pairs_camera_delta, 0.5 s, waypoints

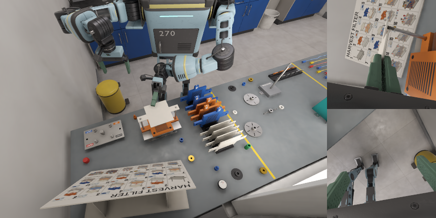R -232 -190 739, 4 57 82, -100 -2 6, 110. L -48 -21 702, -18 87 -46, -1 47 88, 3. Base. Camera 726, -4 -57 -82

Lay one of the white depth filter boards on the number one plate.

L: position x=+3 y=+36 z=+51 rotation rx=+0.3 ry=+0.0 rz=+0.0 grip=-3 | base forward=+0 left=+0 turn_left=+0.0
